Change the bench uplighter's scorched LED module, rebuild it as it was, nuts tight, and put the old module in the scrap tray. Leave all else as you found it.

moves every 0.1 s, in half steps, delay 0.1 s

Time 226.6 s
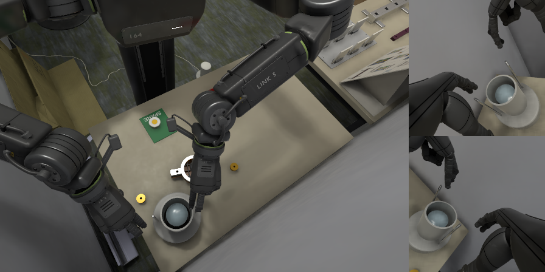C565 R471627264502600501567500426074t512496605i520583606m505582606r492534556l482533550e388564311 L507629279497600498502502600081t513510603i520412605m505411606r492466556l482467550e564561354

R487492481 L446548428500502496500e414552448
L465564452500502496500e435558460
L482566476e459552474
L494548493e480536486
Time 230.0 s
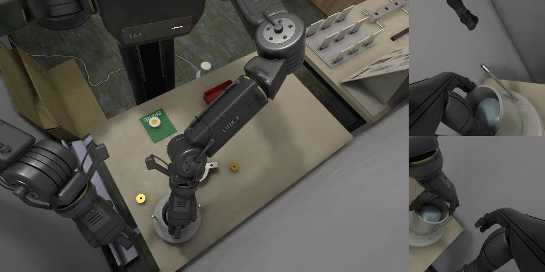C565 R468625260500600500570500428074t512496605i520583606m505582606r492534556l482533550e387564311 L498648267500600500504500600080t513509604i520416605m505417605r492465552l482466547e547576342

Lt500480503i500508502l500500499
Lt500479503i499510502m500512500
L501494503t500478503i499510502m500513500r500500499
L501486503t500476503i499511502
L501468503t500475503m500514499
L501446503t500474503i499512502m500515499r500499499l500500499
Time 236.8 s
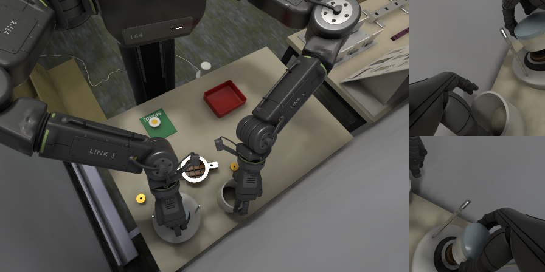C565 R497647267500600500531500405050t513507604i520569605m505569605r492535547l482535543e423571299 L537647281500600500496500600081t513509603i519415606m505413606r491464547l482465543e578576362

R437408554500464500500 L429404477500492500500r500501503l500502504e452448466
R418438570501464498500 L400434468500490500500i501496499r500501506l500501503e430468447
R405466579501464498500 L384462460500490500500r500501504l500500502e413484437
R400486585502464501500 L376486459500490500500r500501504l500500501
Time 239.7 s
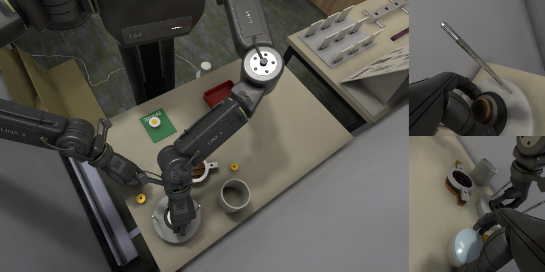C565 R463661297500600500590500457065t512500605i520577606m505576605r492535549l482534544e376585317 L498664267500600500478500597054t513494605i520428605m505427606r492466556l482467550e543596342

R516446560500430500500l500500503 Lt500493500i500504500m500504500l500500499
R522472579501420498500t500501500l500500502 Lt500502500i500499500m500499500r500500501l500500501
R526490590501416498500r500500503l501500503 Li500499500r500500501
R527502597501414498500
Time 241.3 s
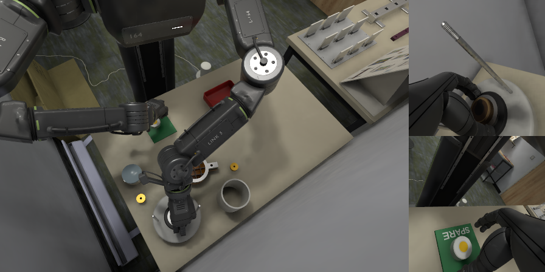C565 R475663344500600500533500595073t512496605i520582606m505582605r492534556l482533550e406587301 L498664267500600500478500597052t513493605i520429605m505428605r492466556l482467550e543596342

hold
hold
Lt500498500i500503500m500503500
Lt500496500i500505500m500505500
Lt500496500m500505500
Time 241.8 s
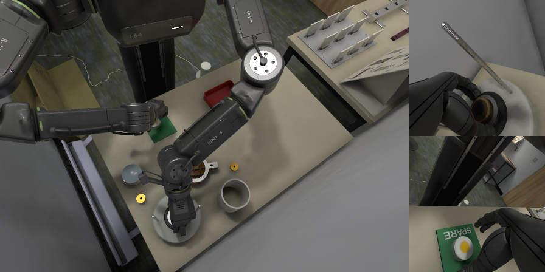C565 R475664344500600500531500595073t512496605i520582606m505582605r492534556l482533550e407588301 L498664267500600500478500597050t513493605i520430605m505430605r492466556l482467550e543596342

Lt500501500i500505500m500505500
Li500500499m500502500
Lt500492499i500503499m500503499r500500499l500500499
Lr500500498l500500498
Li500504500m500503499
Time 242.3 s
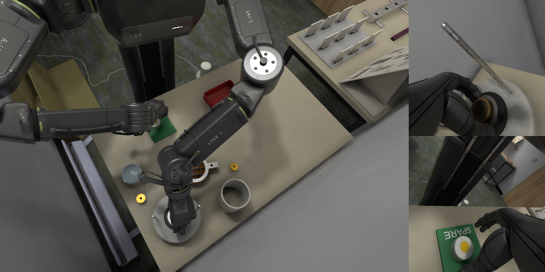C565 R475664344500600500531500595073t512496605i520582606m505582605r492534556l482533550e407588301 L498664267500600500478500597044t513490604i520434605m505434605r492466555l482467550e543596342

Lt500493500i499504501m500504500r500500498
Lt500493499i499504500m500505499l500499499
Lt501490499i499506500m500507499r500499498
Lt501488498i500506499m500508498l501500499
Lt501487498i500507499m500509498l501500499
Lt501486498r500500499
Lt501484497i499507499m500510498r500500499l500500499
hold
Lt501482497i499508499m500511498r500500499l500500499
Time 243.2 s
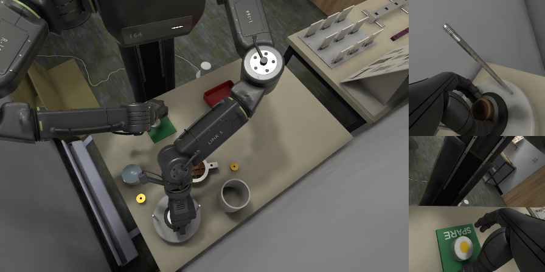C565 R475664344500600500531500595073t512496605i520582606m505582605r492534556l482533550e407588301 L498663267500600500478500597038t513487604i520438605m505435605r492466551l482467546e543596342

Lt501481496i499509498
Lt501479496m499512497r500499499
Lt502478495i499510498r500499499l500499499
Lt502477495
Lt502475494i499511498m500513496r500500499
L501500503
L501496503t502473493i499512497m500514496r500500499l500500499
L501490503t502472492
L501484503t503471492i499513497m500515495
L501480503t503470491r500499499
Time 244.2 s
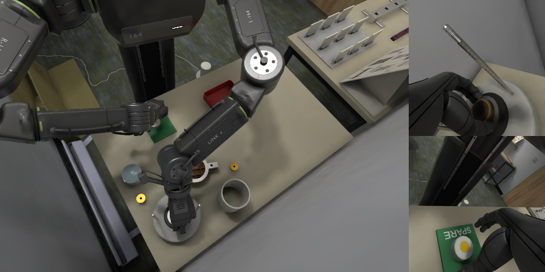C565 R475664344500600500531500595073t512496605i520582606m505582605r492534556l482533550e407588301 L498663267500600500478500597037t512487605i520439605m505436606r492465549l482466544e543596342

Lt503467490i498517496m500516495
L501486503t503467489i497518495l500500499
Lt503466488m499516494
Lt503468489i498516495m499515494r500500499
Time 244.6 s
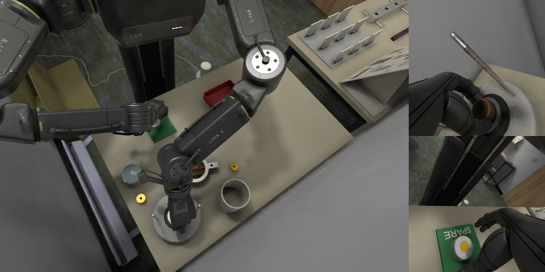C565 R475664344500600500531500595073t512496605i520582606m505582605r492534556l482533550e407588301 L498661267500600500478500597033t512484604i521440605m505439605r492464548l482466544e544595342

Lt503473492i498514496m500513496l500499499
hold
Rt500505500i500495500m500495500 L501486503500508500500
Rt500511500i500490500m500490500 L501464503500520500500
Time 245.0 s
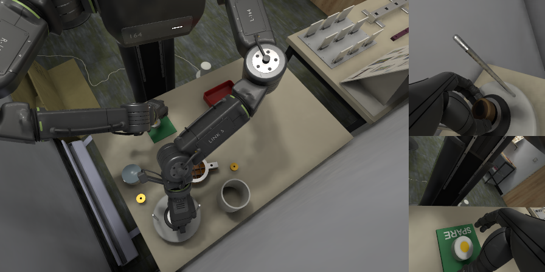C565 R475664344500600500531500595073t512496605i520582606m505582605r492534556l482533550e407588301 L498661267500600500478500597033t512485604i520440605m505439605r492464547l481465543e544594342

Rt500504501i499499500m500498500 L502432505499536502500
Rt500499500i500501500m500499500 L502398510499552502500
Rt500503500i500497500m500497500 L510382527500562500500t503471491i498515496
Rt500501500i500497500e500500500 L520380551500568500500t503468490i498516496m500515495e585430536
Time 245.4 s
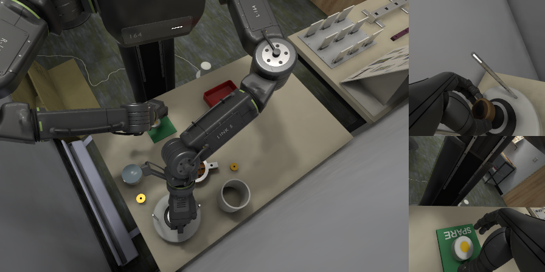C565 R475664344500600500531500595063t512502605i520578606m505577605r492534556l482533550e407588301 L498652267500600500494500600033t512485604i520440605m505439605r492464547l481465543e549590343

Rt500502500i500497500m500496500 L530402581500570500500t504465487i498518495m500517494e601440552
Rt500502500i500497500 L540434607499570502500t504464486i498519494e612456568
Rt500501500 L547464626499570502500e613480580
Rt500501500 L549482636502570501500
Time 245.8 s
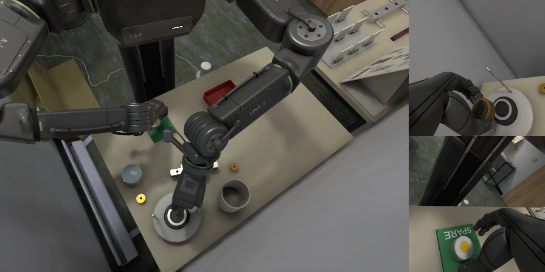C565 R475664344500600500531500595056t512504605i520573606m505572605r492534556l482533550e407588301 L502635278500600499533501595032t512484604i521440605m506439605r492464547l481465543e565579351

Rt500502500 L550492638502570501500
L549498640502570501500
L549500640502570501500
Rt500502500i500498500m500497500r500500499 L550500638502570501500
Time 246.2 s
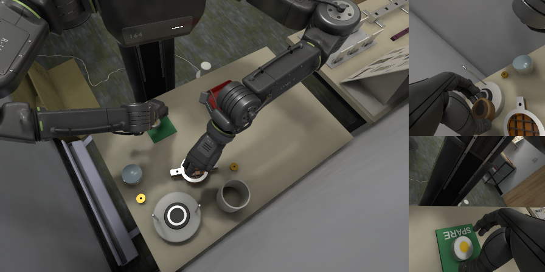C565 R475664344500600500531500595053t512506605i520571606m505572605r492534556l482533550e407588301 L510633300500600499567501575032t512484604i521440605m506439605r492464547l481465543e582579366

Rt500499500i500500499m500499500r499500500 L550500638502570501500
Rt500501500m500499500 L550500638504570502500
Rt500500499m500501500 L547500639504572500500e544512594
Ri500501500 L547500639503572499500e537508595
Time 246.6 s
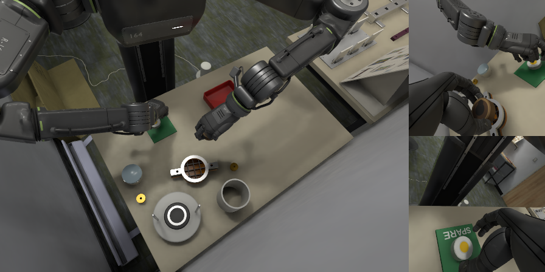C565 R475664344500600500531500595052t512507605i520571605m505570605r491534555l482533550e407588301 L518633322500600498590501543032t512484604i521440605m506439605r492464547l481465543e593582383

L547500639502572501500
L548500638502570501500
L550502638504570500500
L548508638503572499500
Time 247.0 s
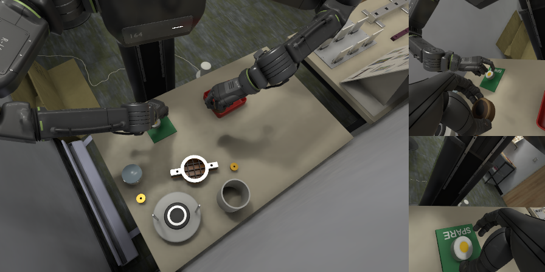C565 R475664344500600500531500595052t513507604i520572605m505571605r491534555l482533550e407588301 L526633345500600498600500505032t512484604i521440605m506439605r492464547l481465543e598583399

L545526630503572499500
L540554616503572499500
L531586590504570500500
L520612560504570500500e497530474
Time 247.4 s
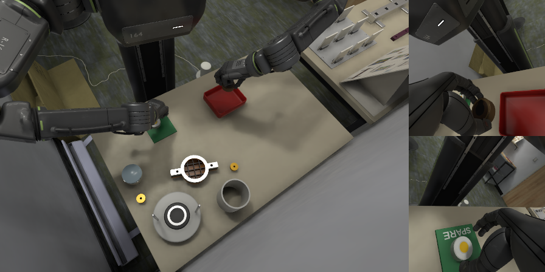C565 R475664344500600500531500595052t513507604i520572605m505571605r491534555l482533550e407588301 L534637366500600498594500465032t512484604i521440605m506439605r492464547l481465543e600585413

L511618534503566499500e495528445
L503602517501558498500t505464486m498518493e490520427
L498572508501542498500e492512438
L498540504
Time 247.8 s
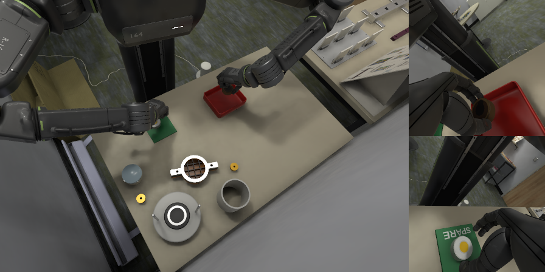C565 R475664344500600500531500595052t513507604i520572605m505571605r491534555l482533550e407588301 L537656373499600500574501433032t512484604i521440605m505439605r492464547l481465543e599590407

L498516504500510500500
hold
hold
hold
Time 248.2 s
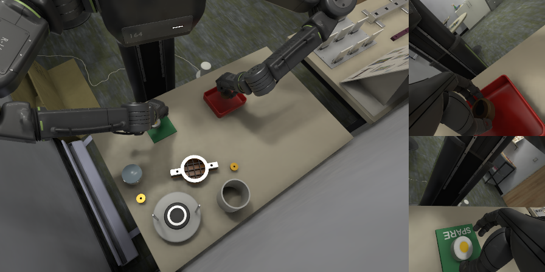C565 R475664344500600499531500595052t513507604i520572605m505571605r491534555l482533550e407588301 L537661373499600501567501426032t513484604i521440605m504439605r492464547l481465543e598591402

hold
hold
R497500501 L497498501
Li497520494m501517494
L496498498
R497500501
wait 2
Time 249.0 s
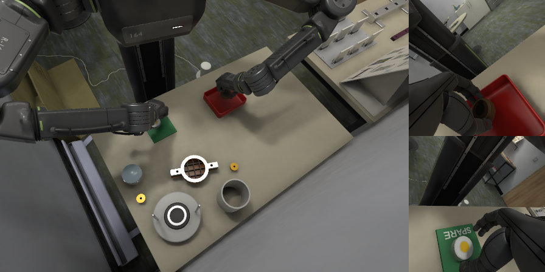C565 R475664344500600500531500595052t513507604i520572605m505571605r491534555l482533550e407588301 L537661373499600501567501426032t513484604i521440605m505439605r492464547l481465543e598591402

hold
R497514505 L502514501e500494491
R498528508 L504530500t503464486m500517494e497496483
R499536506 L504544500e497504483
R498534504 L503548499e495512482
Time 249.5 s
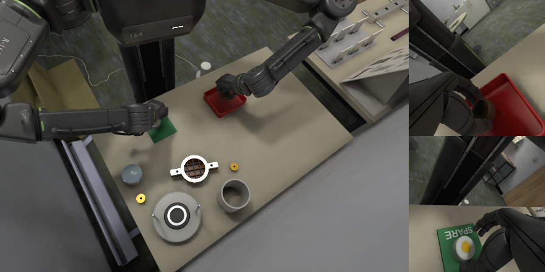C565 R475666344500600500531500595052t513507604i520572605m505571605r491534555l482533550e407589301 L537663373499600501567501426032t513484604i521440605m505439605r492464547l481465543e598590401

R498524504 L499544502
L499534502
L499520502
hold
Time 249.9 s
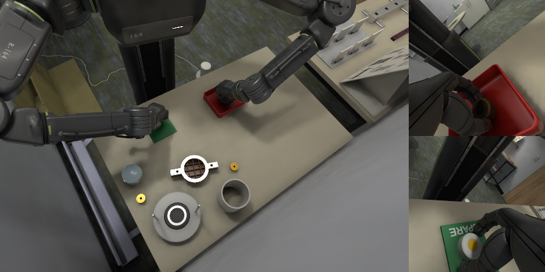C565 R475670345500600500531500595052t513507604i520572605m505571605r491534555l482533550e409592301 L537670373499600501567501426032t513484604i521440605m505439605r492464547l481465543e597593398

hold
hold
Rt500504500i500497500m500497500 Lt502472491i498515496m500513496
Rt500506500i500494500m500495500 Lt501490498i499505499m500505499
R500498500t500506500m500495500 Lt500501500i500499500m500499500
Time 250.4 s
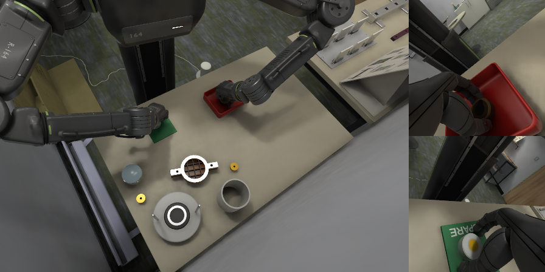C565 R474671345500600500531500595051t513508604i520571605m505571605r491534555l482533550e409592301 L537671373499600501567501426032t513484604i521440605m505439605r492464547l481465543e597593398

Rt500505500i500495500m500495499 Lt500501500
Rt500504500i500495500m500495499 Lt500501500i500498500m500498500
Rt500504500i500495500m500495500 Lt500501500i500498500m500498500
Rt500500501i500496500m500496500 Lt500505500i500495500m500495500r500501501l500500501
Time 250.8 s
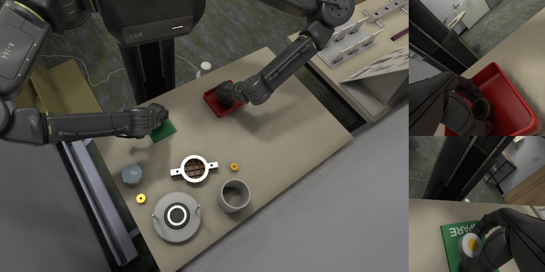C565 R475671344500600500531500595038t513514604i520564605m505564605r491534555l482533550e409592301 L537671373499600501567501426037t513487604i521437605m505437605r492464547l481465543e597593398

Rt500504500i500498500m500499500 Lt500508500i499490500m500490500r500501504l501502502
Rt501517497i499494499m500495498r500500498l500500498 Lt500506500i499493500m500493500r500501503l500501502
Rt503528492i498489498m500490497 Lt500503500l501502504
Rt503530491i498486497m500487496r500500497 Lr500502503
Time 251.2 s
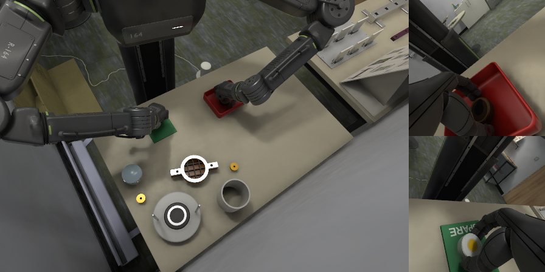C565 R475670344500600499531500595035t512515605i520563605m505562605r491534555l482533550e409592301 L537671373499600501567501426052t512493604i520429606m505428606r492465550l482466544e597593398

Rt503530490i498483496m499485495l501500498 Lr500502503l500500502
Rr500500498 L499496502t500499500m501500500l500500501
Rr500500498l501500498 L499478502r500500502l500500501
Rr500500498l500500498 L497456501500498500500
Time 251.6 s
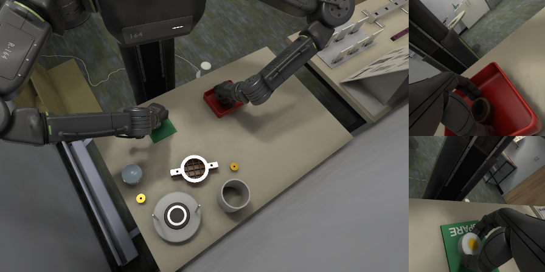C565 R475670344500600500531500595033t513517604i520563605m504561605r491534552l482533547e409592301 L537671373499600501567501426053t512494604i520429606m505428605r492467553l482467547e597593398

L498426495500484500500l500500501
Rr500500498l500500498 L498406486500468500500r500499501l500500501
L500412458500446500500l500500501
L499430431500430500500l501500501e503472517
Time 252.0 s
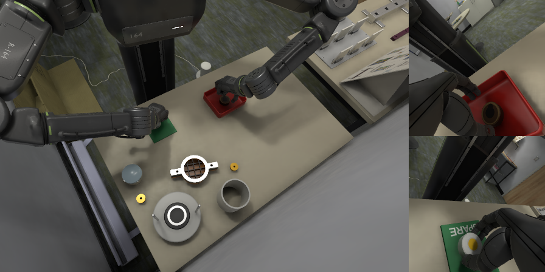C565 R475670344500600500531500595033t513517604i520563605m504561605r491533550l482533545e409592301 L537661372499600500572501431052t512493604i520429606m506428605r492467555l482467549e599589402

Rr500501498l500501499 L500452402500422500500e500480496
L499466385500418500500e497486479
L498472377500416500500e495488469
R497498501 L499476376500416500500
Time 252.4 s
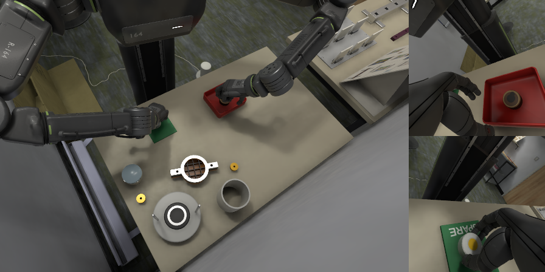C565 R475670344500600500531500595033t513517604i520563605m504561605r492534548l482534544e409592301 L537651358500600500594500466052t512493604i520429606m506428605r492466555l483467549e599585404

R497484501 L499476376498416499500
R497466501500502500500 L500476374498416499500
R500440500500516500500 L498478373497416501500e488484450
R502418496500532500500 L498478373497416501500e482478445
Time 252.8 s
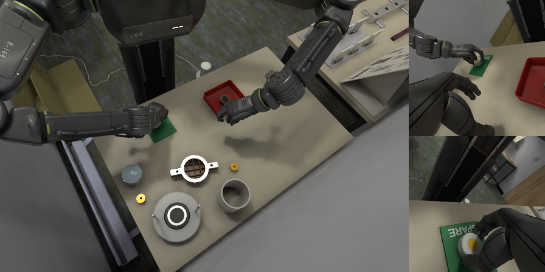C565 R475668344500600500531500595033t513517604i520563605m504561605r492534548l482534543e408591301 L538648337500600501599500513052t512493604i520429606m506428605r492466555l483467549e598583398

R504408486500552500500 L500478374497416501500e481470442
R507408472500566500500 L499478376498414499500
R512420451500576500500e435450525 L497476375498414499500
R518436433501580498500e449454524 L498476373496416498500
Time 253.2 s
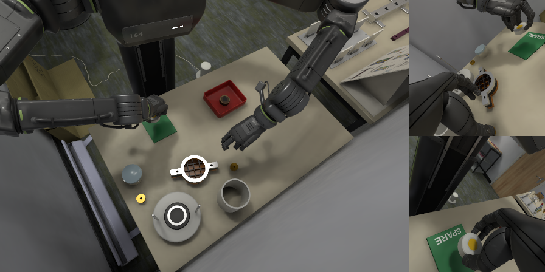C565 R475655342500600499553501585033t513517604i520563605m504561605r492534548l482534543e400582303 L538645316500600501582500557052t512493604i520429606m506428605r492466555l483467550e595579388

R523456418501580498500e459468521 L498476373496416498500
R527474411501580498500t502529490m501486495r500501500l500501499e475480515 L499478376496416498500
R529488405500580500500e488488507 L498490386496416498500
R530494404500582500500e499488502 L498506402496418498500
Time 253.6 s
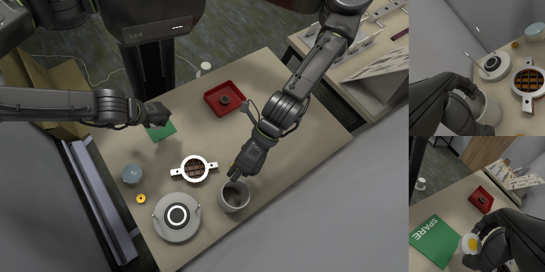C565 R479646330500600500585501552033t513517604i520563605m505561605r492534548l482535543e392576306 L538641296500600501547499589052t512493604i520429606m506428605r492466555l483467550e588572375

R528498403500582500500 L499528431496426498500
R530498404498582499500r500501499 L499542460496438500500
R530500404498580499500 L500536482496460500500
R530500404498580499500
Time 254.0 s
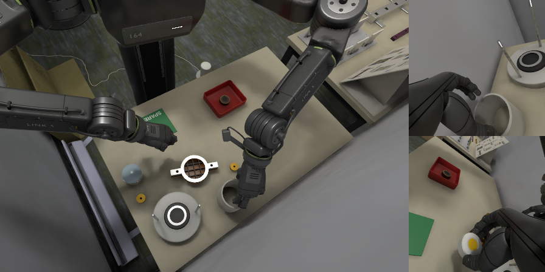C565 R484646313499600501600501508033t512517604i520562605m506562605r492535547l481535543e392575307 L538644282500600501506499600052t512493604i520429606m506428605r492466555l483467550e580573364

R530500404498582499500 L500506500498492499500
R530498404498582499500
R531498402498582499500e547520480
R531498402496582498500e557512478
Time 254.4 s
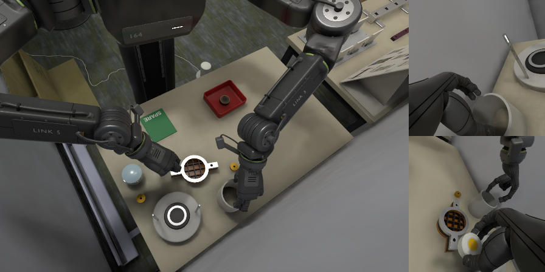C565 R489646297499600501593501463033t512517604i520562605m506562605r492536547l481535543e396578305 L538647281500600500496500600052t512493604i520429606m506428605r492466555l483467550e578575362

R531500402496582500500
R530502404497582501500
R528514407497582501500
R527530415497580501500
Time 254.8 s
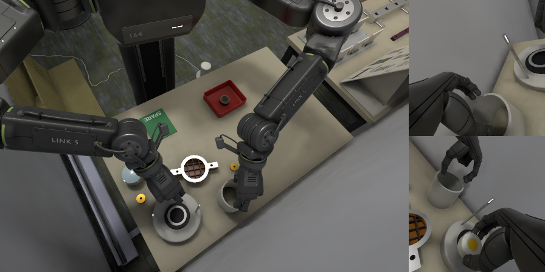C565 R494646280500600501566501425033t512517604i520562605m506562605r492536547l481535543e405580301 L538647281500600500496500600052t512493604i520429606m506428605r492466555l483467550e578575362

R522554435497570501500e584538487
R513570458497558501500
R508568479497538501500
R503552493 L499498502
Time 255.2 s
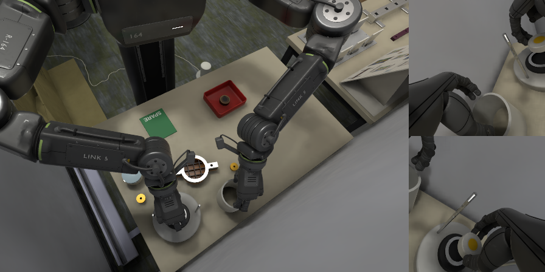C565 R497653268500600501531501405033t512517604i520562605m506562605r492536547l481535543e418585299 L538647281500600500496500600052t512493604i520429606m506428605r492466555l483467550e578575362

R500532500
hold
R498506504
hold
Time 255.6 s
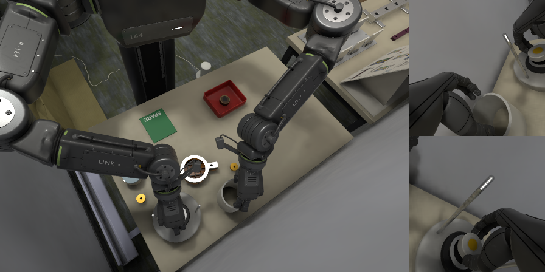C565 R498660267500600500522500403033t512517604i520562605m506562605r492536547l481535543e421589299 L538647281500600500496500600052t512493604i520429606m506428605r492466555l483467550e579576362

hold
Rt504530490
hold
hold
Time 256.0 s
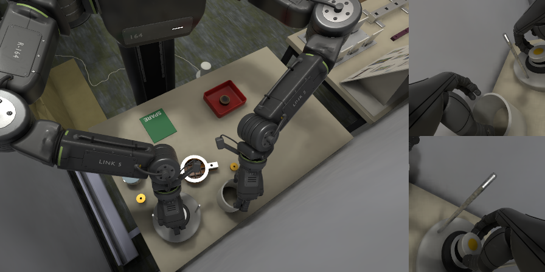C565 R498660267500600500522500403033t512517604i520562605m506562605r492536547l481535543e421590299 L538647281500600500496500600052t512493604i520429606m506428605r492466555l483467550e579576362

L500498504
R501498503
hold
hold
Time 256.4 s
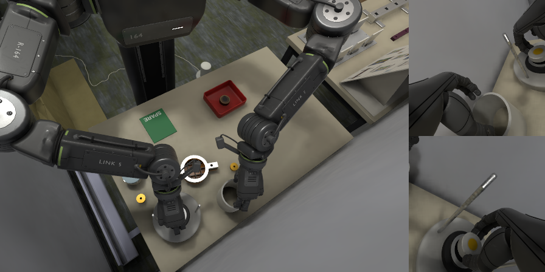C565 R498660267500600500522500403033t512517604i520562605m506561605r492536547l481535543e421590299 L538647281500600500496500600052t512493604i520429606m506428605r492466555l483467550e579576363

R499498502
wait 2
R496502503
R496504505
R495504506
hold
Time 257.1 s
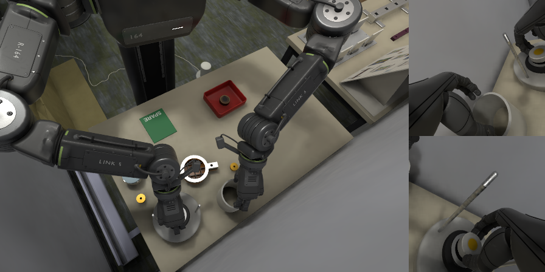C565 R498660267500600500522500403033t512517604i520562605m506561605r492536547l481535543e421590299 L538647281500600500496500600052t512493604i520429606m506428605r492466555l483467550e579576363

R498500504
hold
hold
R499506502
R499512502
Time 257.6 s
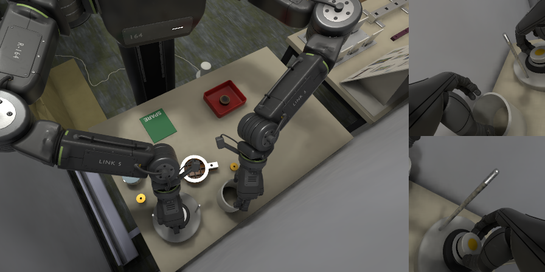C565 R497661268500600500522500403033t512517604i520562605m506561605r492536547l481535543e421590299 L538647281500600500496500600052t512493604i520429606m506428605r492466555l483467550e579576363

R499518502
R499518502
L499500502
R499512502
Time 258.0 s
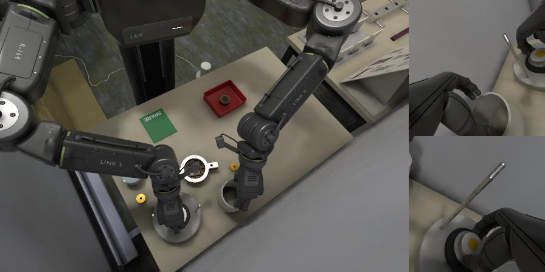C565 R497663268500600500522500403033t512517604i520562605m506561605r492536547l481535543e421591299 L538647282500600499496501600052t512493604i520429606m506428605r492466555l483467550e579575363

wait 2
Rt503523493i499488497m499489497
Rt501508498i500496499m500496499
Rt500499500i500501500m500501500
Rt500499500i500502500
Rt500499500i500503500m500502500
Rt500499500i500503500m500503500
Rt500494500i500507501m500507501r500499501l500499501
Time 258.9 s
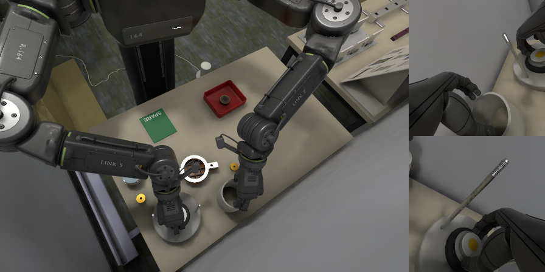C565 R498663267500600500522500403037t512514604i520563605m505563604r492536547l481535543e421592299 L538647282500600500496500600052t512493604i520429606m506428605r492466555l483467550e579576362

Ri499508501m500508501l501498502
Rt500496500i499509501m500508501r500500504l501498505
Rt501500500i500502500m500508501r500499504l500499503
Rt500502500i500498500m500509502r500499506
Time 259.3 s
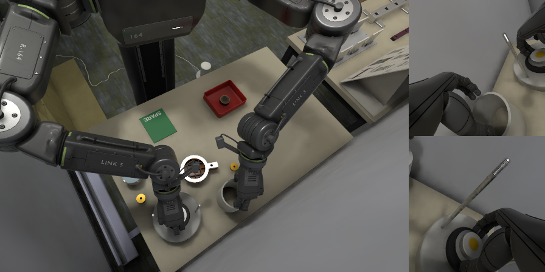C565 R497664268500600500522500403048t512509604i520571606m505566604r492535549l482533546e421592299 L538647282500600500496500600052t512493604i520429606m506428605r492466555l483467550e579576363

Rm500509502l500500501
Rt500501500i500498500m500500501r500500504
R499488502t500503500i500499500m500499500l501499503
R499476502t501509500i500497500m500495499r499500500l501500502
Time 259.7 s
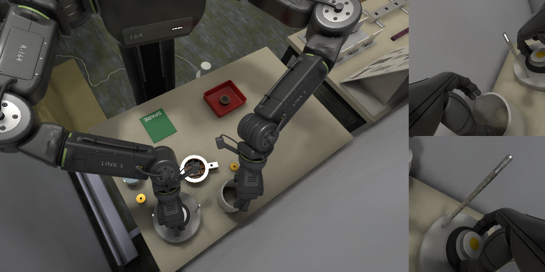C565 R497664268500600500522500403050t512509604i520570605m505573606r492534555l482533547e421592299 L538647281500600500496500600052t512493604i520429606m506428605r492466555l483467550e579576363

R499468502r500500498l500500501
R501466503t501508499i500495499m500496499l500501499e501480498
R499476502t500495500i500501500m500498500r500500501l500500501e498482499
R499486502i500502500
